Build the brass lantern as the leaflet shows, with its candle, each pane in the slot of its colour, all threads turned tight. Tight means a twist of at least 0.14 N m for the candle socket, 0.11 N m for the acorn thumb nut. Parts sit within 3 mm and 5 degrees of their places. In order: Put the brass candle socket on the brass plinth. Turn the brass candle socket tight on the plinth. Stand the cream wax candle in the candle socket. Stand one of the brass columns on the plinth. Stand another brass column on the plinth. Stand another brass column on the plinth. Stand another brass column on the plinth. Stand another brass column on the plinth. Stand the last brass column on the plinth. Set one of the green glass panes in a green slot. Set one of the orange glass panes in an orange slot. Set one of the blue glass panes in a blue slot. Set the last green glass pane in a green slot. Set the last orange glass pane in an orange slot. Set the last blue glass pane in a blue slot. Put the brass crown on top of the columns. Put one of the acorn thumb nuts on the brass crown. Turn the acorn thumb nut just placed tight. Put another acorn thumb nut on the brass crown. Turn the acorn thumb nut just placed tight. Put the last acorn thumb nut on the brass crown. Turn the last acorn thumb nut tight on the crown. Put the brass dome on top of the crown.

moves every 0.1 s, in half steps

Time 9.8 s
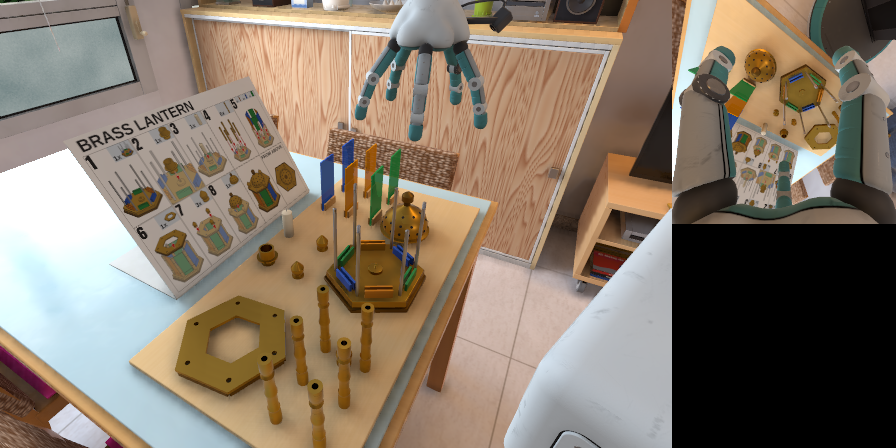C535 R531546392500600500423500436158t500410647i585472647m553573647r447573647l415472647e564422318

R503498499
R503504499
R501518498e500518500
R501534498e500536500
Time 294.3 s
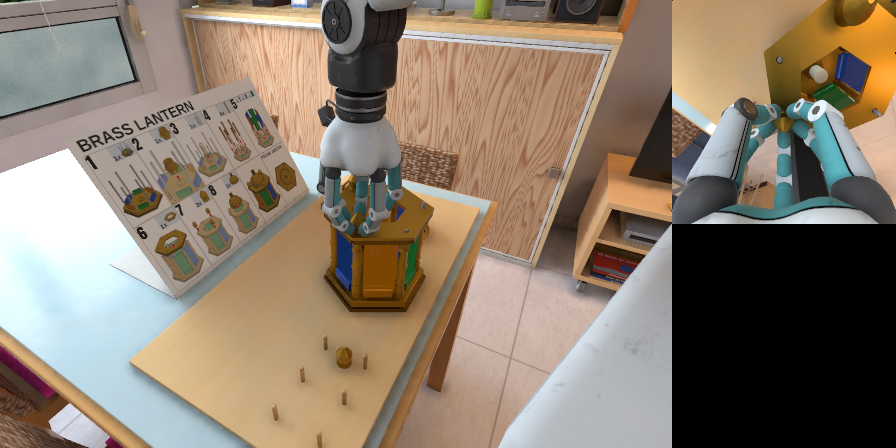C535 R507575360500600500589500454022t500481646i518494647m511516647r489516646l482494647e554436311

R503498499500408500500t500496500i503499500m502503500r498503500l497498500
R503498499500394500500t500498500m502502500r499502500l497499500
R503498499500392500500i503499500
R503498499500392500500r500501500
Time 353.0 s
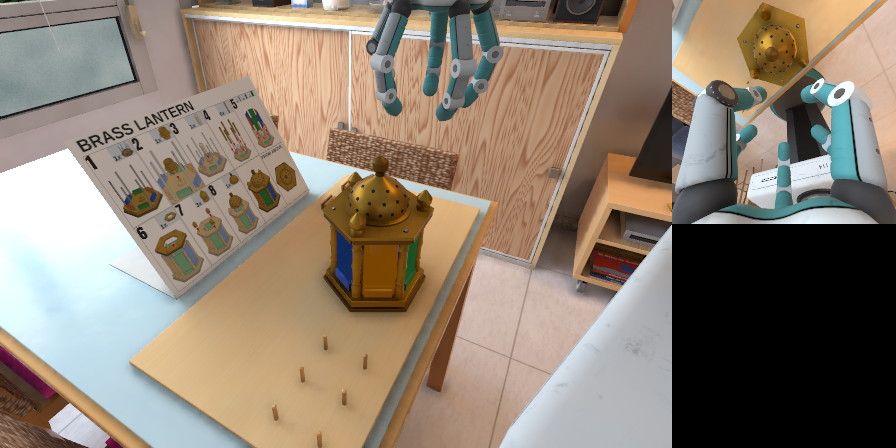C535 R526532361500600500579500439074t500455647i543486647m527537647r473537647l457486647e579429284

hold
hold
hold
hold
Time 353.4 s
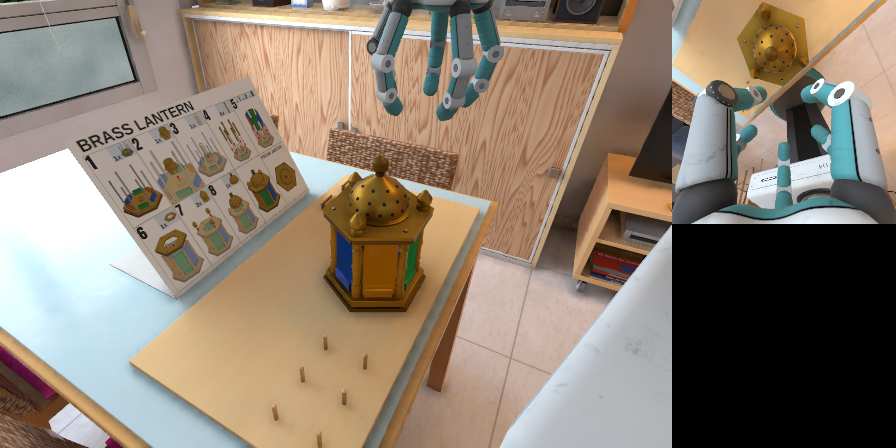C535 R526532361500600500579500439074t500455647i543486647m527537647r473537647l457486647e579429284

hold
hold
hold
hold
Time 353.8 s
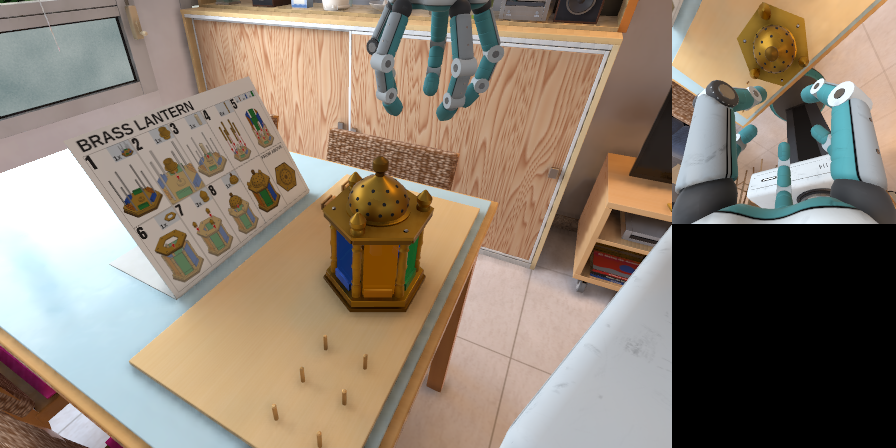C535 R526532361500600500579500439074t500455647i543486647m527537647r473537647l457486647e579429284

done
